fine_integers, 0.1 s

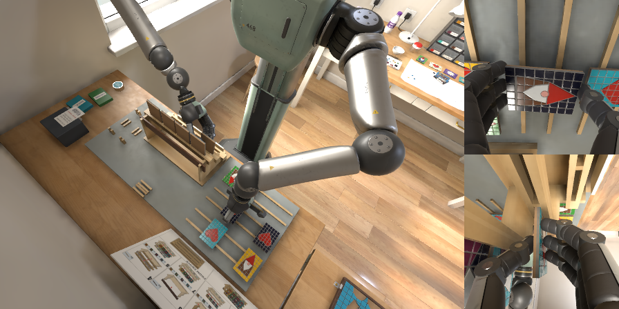R 412 -14 1019, 21 69 -69, -98 13 -16, 5, tips 0 -14 145, 23 8 146, 0 9 146, -23 10 147. L 519 230 911, 2 0 -100, 100 -3 2, 83, tips 0 52 145, 23 -48 147, 0 -48 147, -23 -49 147. Base. Camera 776 296 1742, -45 -23 -86, -60 79 11
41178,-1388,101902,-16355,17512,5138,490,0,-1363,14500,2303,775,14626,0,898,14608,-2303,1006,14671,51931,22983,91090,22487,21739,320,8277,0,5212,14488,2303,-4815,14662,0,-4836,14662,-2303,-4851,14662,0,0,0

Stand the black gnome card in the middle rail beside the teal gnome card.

41559,-1349,101948,-15646,17765,4588,540,0,-1363,14400,2303,875,14626,0,998,14608,-2303,1106,14671,53026,21878,95021,22258,20783,1484,6819,0,1919,14085,2303,-2979,14552,0,-3099,14562,-2303,-3017,14556,14,-3,1
